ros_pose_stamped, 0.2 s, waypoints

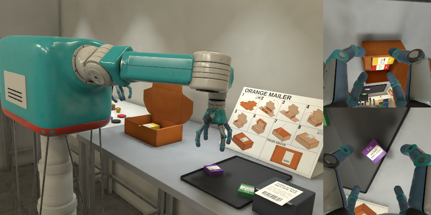R 376 -443 115, 1 0 -100, 45 89 1, 103, tips 0 -58 123, 58 0 123, 0 58 123, -58 0 123. L 453 183 166, 13 -34 -93, 73 66 -15, 56, tips 0 35 123, 35 0 123, 0 -35 123, -35 0 123. Base. Camera -454 -991 448, 70 68 -21, 71 -71 4
right_pose: {position: {x: 0.3758, y: -0.4428, z: 0.1148}, orientation: {x: 0.230, y: 0.973, z: 0.002, w: 0.004}}
right_gripper: {position: 0.1028}
right_thumb: {thumb_x: 0.0000, thumb_y: -0.0579, thumb_z: 0.1228}
right_index: {index_x: 0.0583, index_y: 0.0000, index_z: 0.1230}
right_middle: {middle_x: 0.0000, middle_y: 0.0584, middle_z: 0.1232}
right_ring: {ring_x: -0.0580, ring_y: 0.0000, ring_z: 0.1233}
left_pose: {position: {x: 0.4533, y: 0.1826, z: 0.1659}, orientation: {x: 0.387, y: 0.903, z: -0.135, w: 0.127}}
left_gripper: {position: 0.0564}
left_thumb: {thumb_x: 0.0000, thumb_y: 0.0349, thumb_z: 0.1230}
left_index: {index_x: 0.0352, index_y: 0.0000, index_z: 0.1228}
left_middle: {middle_x: 0.0000, middle_y: -0.0349, middle_z: 0.1230}
left_ring: {ring_x: -0.0352, ring_y: 0.0000, ring_z: 0.1231}
base: {forward: 0.0000, left: 0.0000, turn_left: 0.000}

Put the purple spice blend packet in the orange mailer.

right_pose: {position: {x: 0.3753, y: -0.4526, z: 0.1138}, orientation: {x: 0.224, y: 0.975, z: 0.002, w: 0.004}}
right_gripper: {position: 0.1025}
right_thumb: {thumb_x: 0.0000, thumb_y: -0.0578, thumb_z: 0.1228}
right_index: {index_x: 0.0579, index_y: 0.0000, index_z: 0.1231}
right_middle: {middle_x: 0.0000, middle_y: 0.0580, middle_z: 0.1232}
right_ring: {ring_x: -0.0579, ring_y: 0.0000, ring_z: 0.1234}
left_pose: {position: {x: 0.4537, y: 0.1828, z: 0.1657}, orientation: {x: 0.387, y: 0.903, z: -0.135, w: 0.127}}
left_gripper: {position: 0.0566}
left_thumb: {thumb_x: 0.0000, thumb_y: 0.0347, thumb_z: 0.1229}
left_index: {index_x: 0.0359, index_y: 0.0000, index_z: 0.1232}
left_middle: {middle_x: 0.0000, middle_y: -0.0353, middle_z: 0.1226}
left_ring: {ring_x: -0.0349, ring_y: 0.0000, ring_z: 0.1230}
